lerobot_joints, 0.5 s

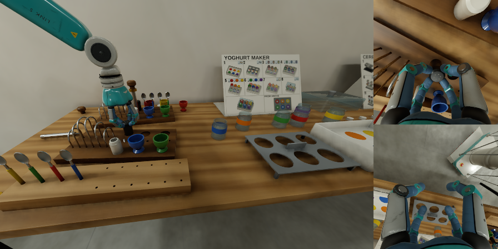R joints 99 79 -100 122 99 -69 -32, 388 -299 192, 1 1 -100, -2 100 1, 59, tips 0 -36 123, 36 0 123, 0 36 123, -36 0 123. L joints 92 75 -120 106 -86 48 54, 428 389 66, 4 0 -100, 98 18 4, 24, tips 0 21 121, 17 0 120, 0 -17 119, -20 0 120. Torso joints 447. Base. Head 24 30. Camera 159 37 284, 79 35 -50, 41 -91 0
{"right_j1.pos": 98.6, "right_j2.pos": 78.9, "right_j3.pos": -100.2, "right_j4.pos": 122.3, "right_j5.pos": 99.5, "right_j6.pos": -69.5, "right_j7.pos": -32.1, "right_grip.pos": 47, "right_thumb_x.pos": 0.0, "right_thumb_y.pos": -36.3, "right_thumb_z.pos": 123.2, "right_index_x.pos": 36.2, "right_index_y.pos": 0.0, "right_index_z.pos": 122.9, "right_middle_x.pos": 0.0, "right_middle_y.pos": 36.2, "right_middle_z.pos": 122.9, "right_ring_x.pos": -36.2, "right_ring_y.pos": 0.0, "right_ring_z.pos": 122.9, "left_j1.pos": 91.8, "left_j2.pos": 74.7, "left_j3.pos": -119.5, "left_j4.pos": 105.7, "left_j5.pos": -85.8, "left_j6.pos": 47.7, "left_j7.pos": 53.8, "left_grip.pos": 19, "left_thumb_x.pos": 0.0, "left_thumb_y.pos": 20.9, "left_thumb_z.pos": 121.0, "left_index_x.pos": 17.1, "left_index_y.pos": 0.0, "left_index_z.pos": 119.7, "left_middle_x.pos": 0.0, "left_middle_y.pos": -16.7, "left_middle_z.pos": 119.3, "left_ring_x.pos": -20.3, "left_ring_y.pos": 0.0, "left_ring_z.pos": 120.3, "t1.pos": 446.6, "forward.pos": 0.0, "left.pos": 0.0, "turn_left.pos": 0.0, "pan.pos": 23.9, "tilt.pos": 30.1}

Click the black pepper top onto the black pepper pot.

{"right_j1.pos": 98.6, "right_j2.pos": 78.8, "right_j3.pos": -100.2, "right_j4.pos": 122.3, "right_j5.pos": 99.5, "right_j6.pos": -69.5, "right_j7.pos": -32.1, "right_grip.pos": 47, "right_thumb_x.pos": 0.0, "right_thumb_y.pos": -36.5, "right_thumb_z.pos": 123.3, "right_index_x.pos": 36.5, "right_index_y.pos": 0.0, "right_index_z.pos": 123.0, "right_middle_x.pos": 0.0, "right_middle_y.pos": 36.5, "right_middle_z.pos": 123.0, "right_ring_x.pos": -36.5, "right_ring_y.pos": 0.0, "right_ring_z.pos": 123.0, "left_j1.pos": 91.7, "left_j2.pos": 74.6, "left_j3.pos": -119.6, "left_j4.pos": 105.6, "left_j5.pos": -85.8, "left_j6.pos": 47.6, "left_j7.pos": 53.8, "left_grip.pos": 27, "left_thumb_x.pos": 0.0, "left_thumb_y.pos": 26.7, "left_thumb_z.pos": 121.5, "left_index_x.pos": 23.2, "left_index_y.pos": 0.0, "left_index_z.pos": 120.7, "left_middle_x.pos": 0.0, "left_middle_y.pos": -23.0, "left_middle_z.pos": 120.2, "left_ring_x.pos": -25.7, "left_ring_y.pos": 0.0, "left_ring_z.pos": 121.1, "t1.pos": 446.6, "forward.pos": 0.0, "left.pos": 0.0, "turn_left.pos": 0.0, "pan.pos": 23.9, "tilt.pos": 30.1}
